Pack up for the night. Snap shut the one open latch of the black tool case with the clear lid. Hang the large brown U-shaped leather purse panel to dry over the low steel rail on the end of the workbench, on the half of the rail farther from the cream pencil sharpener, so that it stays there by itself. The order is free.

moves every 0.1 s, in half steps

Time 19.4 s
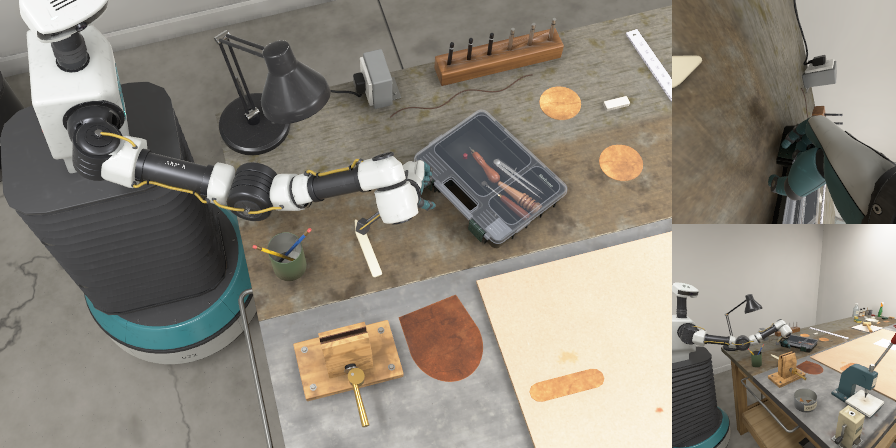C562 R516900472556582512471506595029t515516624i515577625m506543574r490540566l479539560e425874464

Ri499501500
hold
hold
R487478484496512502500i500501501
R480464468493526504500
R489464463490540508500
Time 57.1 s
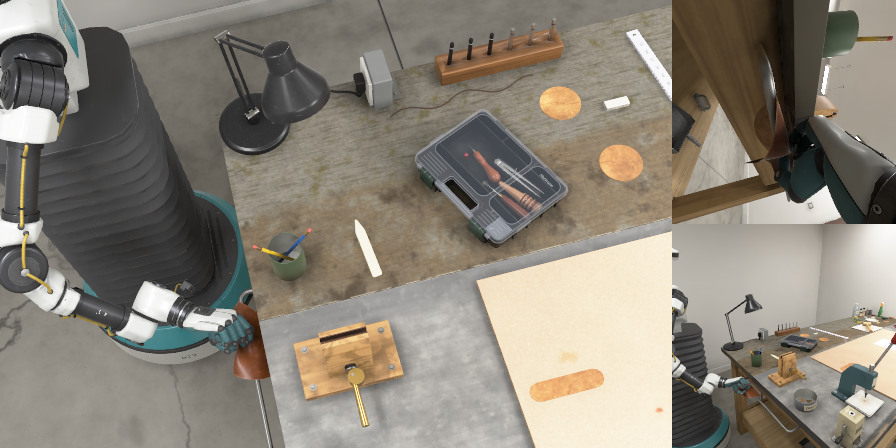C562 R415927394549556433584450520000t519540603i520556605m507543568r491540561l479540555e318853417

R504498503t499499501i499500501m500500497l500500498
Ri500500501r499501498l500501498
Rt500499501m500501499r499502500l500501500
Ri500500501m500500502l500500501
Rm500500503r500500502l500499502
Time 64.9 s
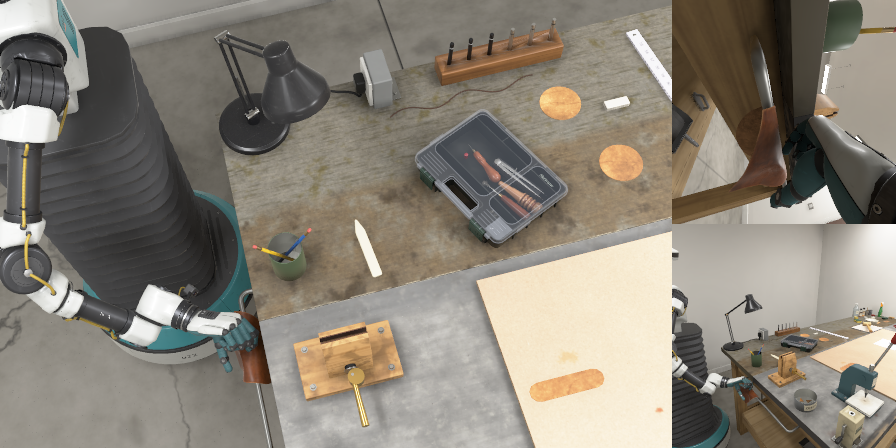C562 R417925391549556433584450520038t503497624i519557607m507543573r490541565l478539558e320852416

R503498489
R503498489
R503498489
R504498491
R503498494
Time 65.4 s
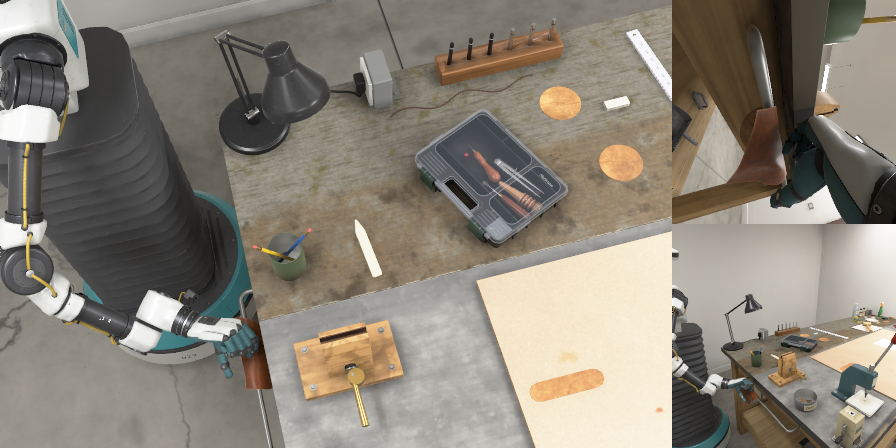C562 R418926388549556433584450520038t503497624i519557607m507543573r490541565l478539558e321851415

R504496495
hold
hold
R501498502
hold
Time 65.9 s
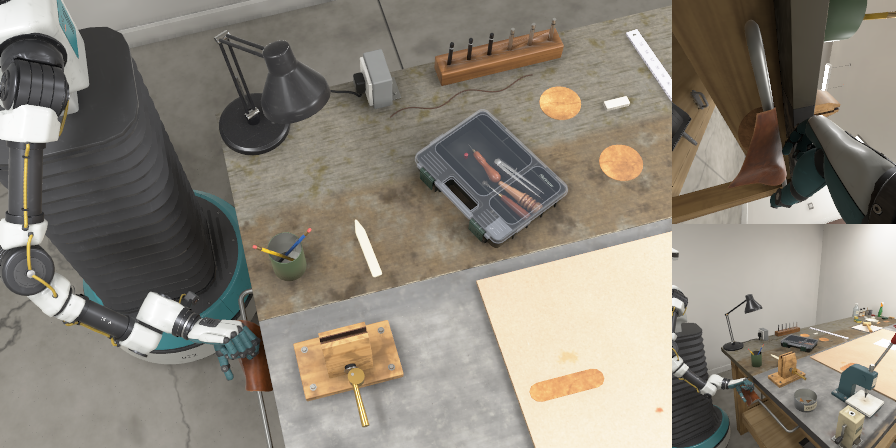C562 R418925387549556433584450520038t503497624i519557607m507543573r490541565l478539558e322851415

hold
hold
hold
hold
hold
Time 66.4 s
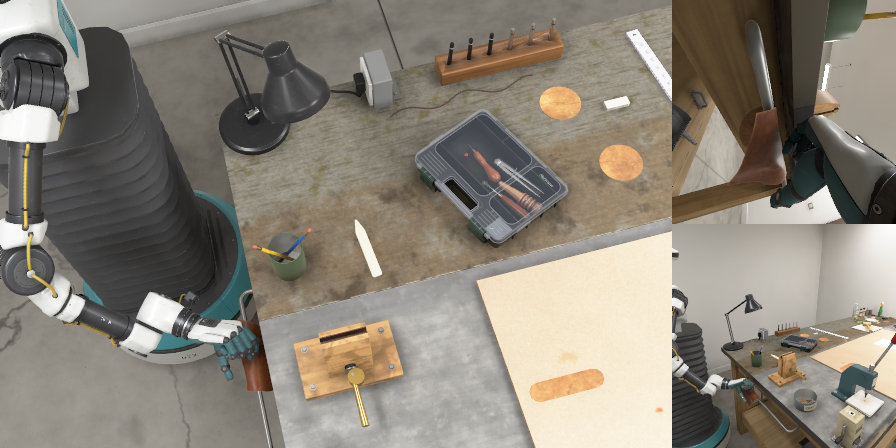C562 R418926387549556433584450520038t503497624i519557607m507543573r490541565l478539558e322851415

hold
hold
hold
hold
hold
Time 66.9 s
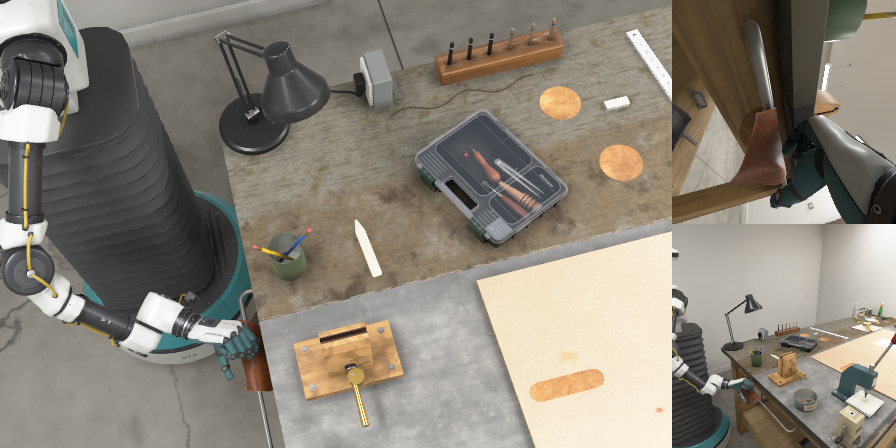C562 R418926387549556433584450520038t503497624i519557607m507543573r490541565l478539558e322851415

hold
hold
R501496502
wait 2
R501494502
R501492502
R499492503
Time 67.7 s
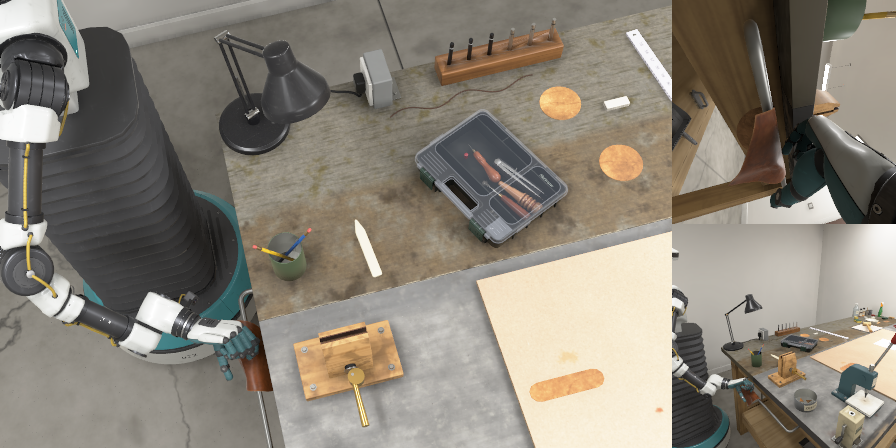C562 R418925387549556433584450520038t503497624i519557607m507543573r490541565l478539558e321851414

R499492503
R499492503
R499490503
R499490503
hold
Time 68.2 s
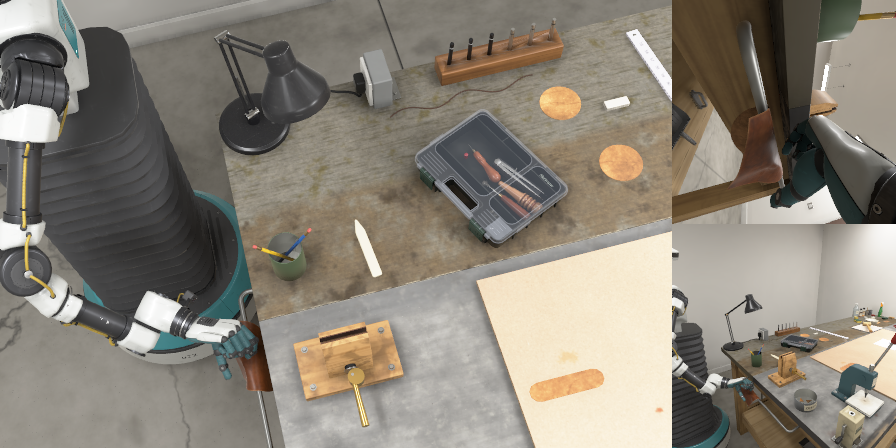C562 R418924387549556433584450520038t503497624i519557607m507543573r490541565l478539558e321849413

R501496502
hold
hold
hold
hold
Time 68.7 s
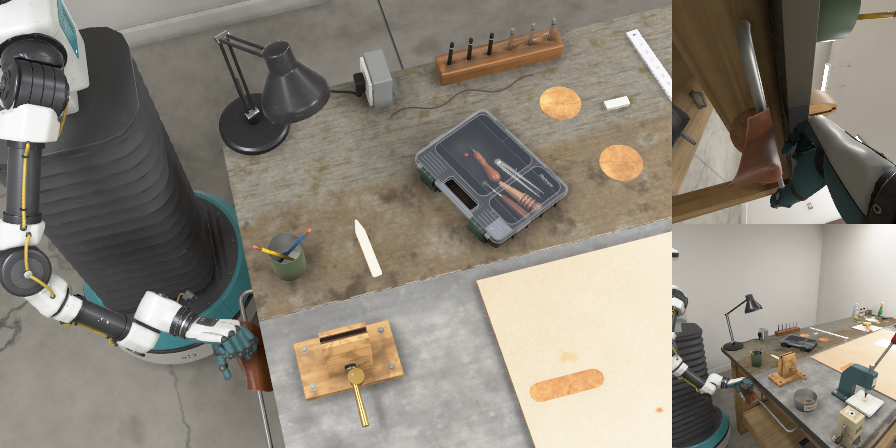C562 R418924387549556433584450520038t503497624i519557607m507543573r490541565l478539558e321849413

hold
hold
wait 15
R496486502
R493472499
R488456500497502499500
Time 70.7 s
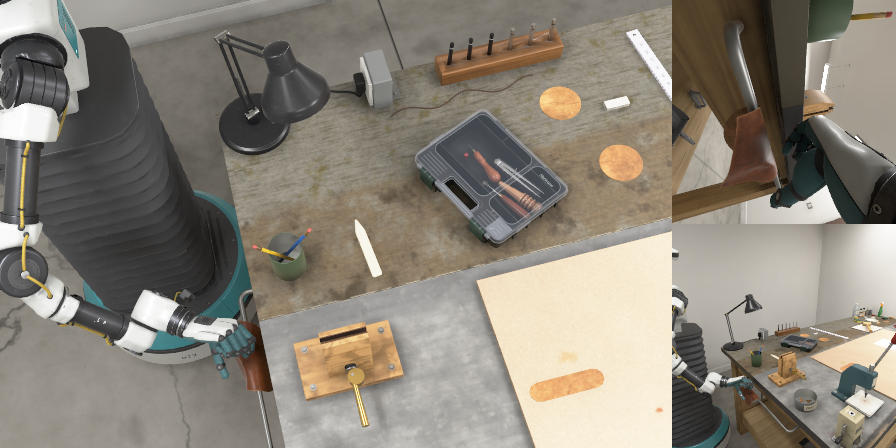C562 R416920386549556433584450520038t503497624i519557607m507543573r490541565l478539558e320846412

R484442500494504497500
R481426499490506494500
R482420501486510492500
R489446501
R496476502
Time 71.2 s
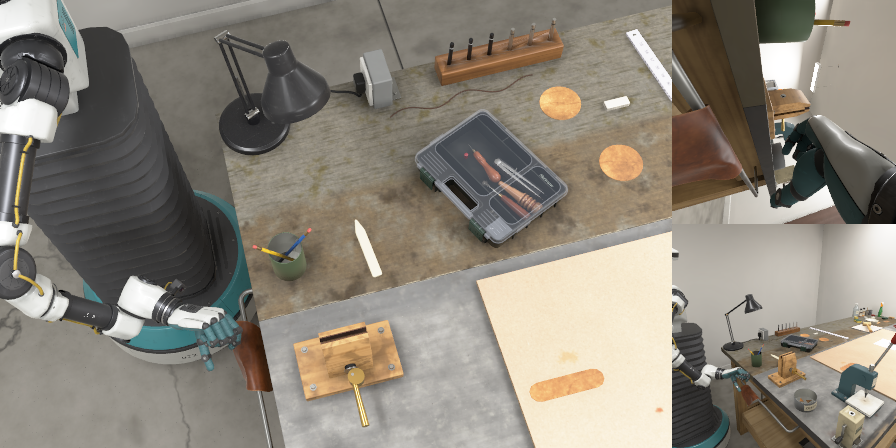C562 R412905386547549427583448519038t503497624i519557607m507543573r490541565l478539558e321832404

hold
hold
R505468504492514498500t504503499i497517506m500500501r500499501l501500501
R507440505486526496500t512500501i496533517
R508426507484532495500t508490499i497543514r500500501
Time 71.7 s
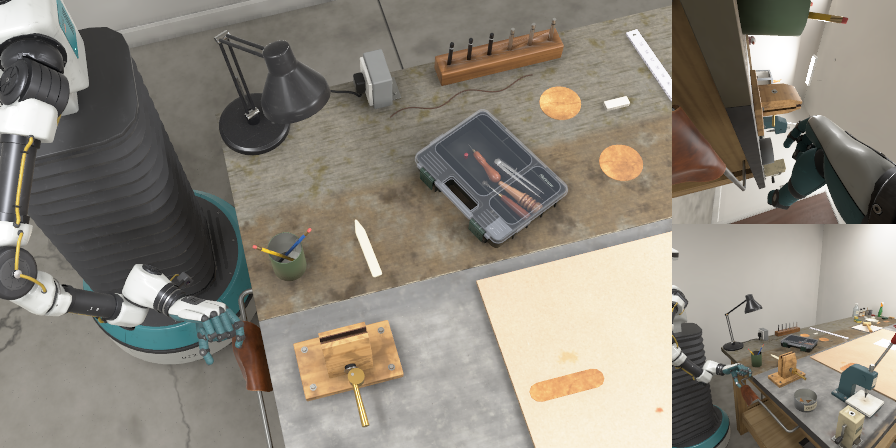C562 R413897386539543419584447512051t511498624i515583622m507543574r490540566l479539559e322831403

R507430505482532496500t507489499
R507442505485528497500t503492499
R505456504490522499500i500504500
R502476504495512498500
R501490502
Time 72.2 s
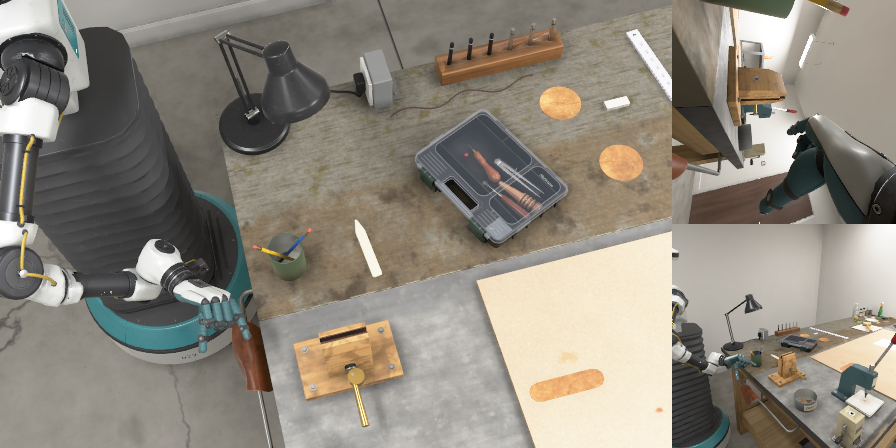C562 R413886386524535409584446501072t515487623i515606624m507543574r490540566l479539559e324832403

hold
hold
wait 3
R502498504
hold
R502498504
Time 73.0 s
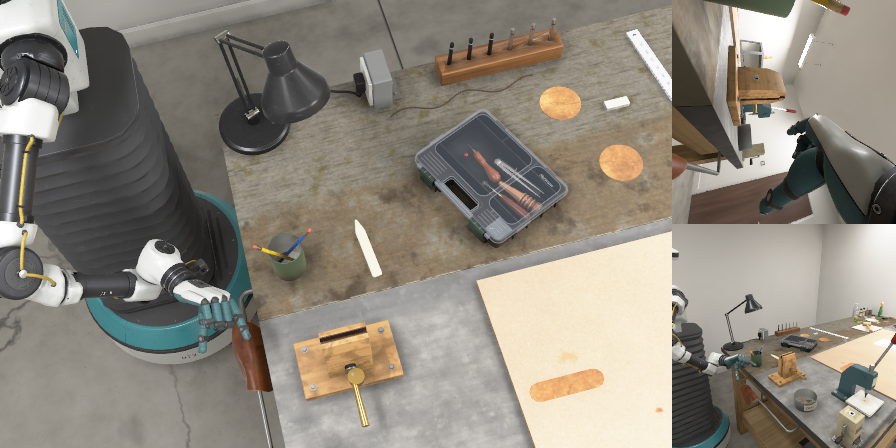C562 R413886386524534409584446502072t515487623i515606624m507543574r490540566l479539559e324832403

hold
hold
hold
hold
hold
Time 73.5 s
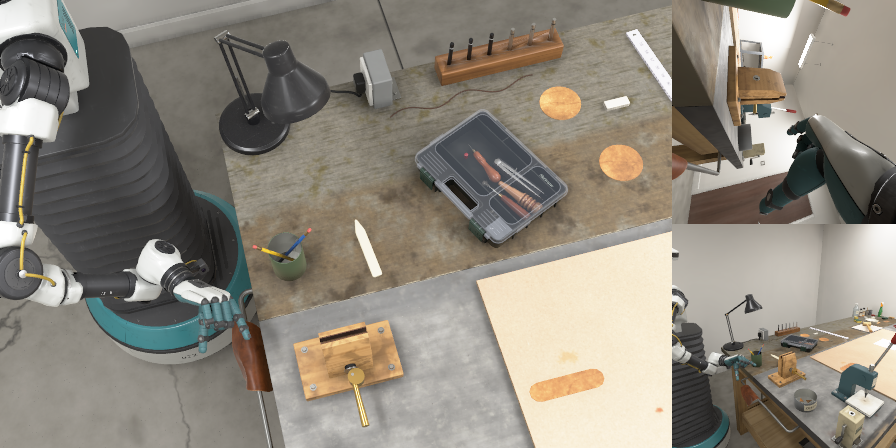C562 R413886386524534409584446502072t515487623i515606624m507543574r490540566l479539559e324832403

hold
hold
hold
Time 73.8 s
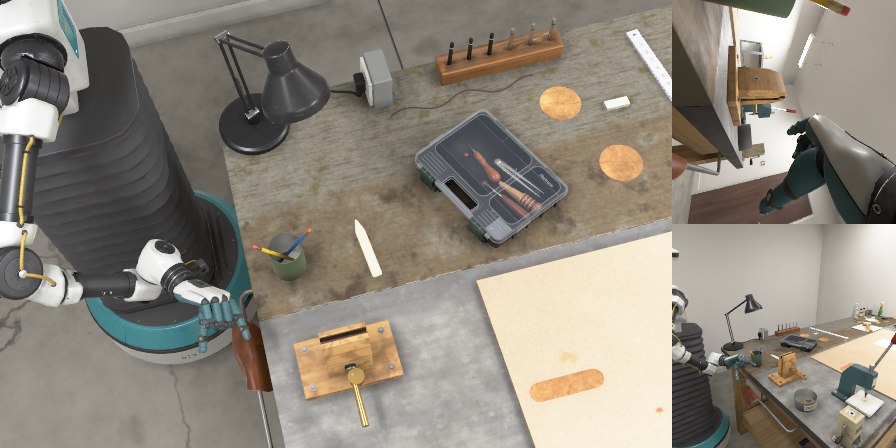C562 R413886386524534409584446502072t515487623i515606624m507543574r490540566l479539559e324832403

hold
hold
hold
hold
hold
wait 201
done
